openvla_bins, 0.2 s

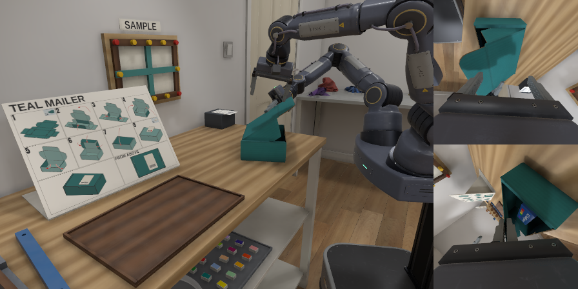R 211 -133 1158, -65 60 -47, 60 78 17, 4. L 178 -173 978, -6 70 71, -96 -24 15, 100. Base. Camera 380, -2 -95 -32

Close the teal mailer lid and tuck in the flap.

128 128 128 128 128 128 1 136 117 166 117 128 114 231 128 128 128
